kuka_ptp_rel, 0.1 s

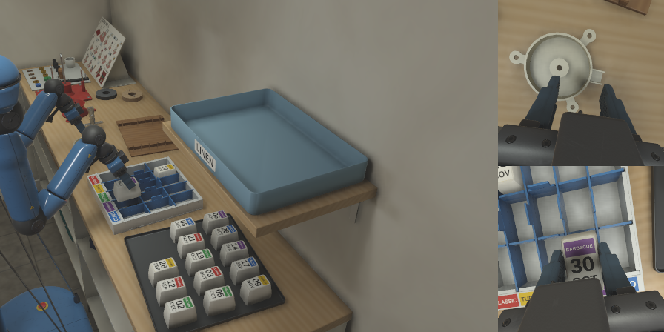R joints -21 -4 136 -10 -107 17, 433 -117 135, 44 0 -90, -1 -100 0, 46. L joints 30 -7 135 12 -108 -24, 398 349 111, 39 0 -92, 0 -100 0, 55. Torso joints 712. Base. Camera 21 -1544 1141, 45 71 -54, 86 -51 6

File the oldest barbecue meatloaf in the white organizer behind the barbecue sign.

R: PTP_REL {A1 0.13, A2 -1.30, A3 -1.02, A4 0.16, A5 2.32, A6 0.29}
R: GRIP(43.8)
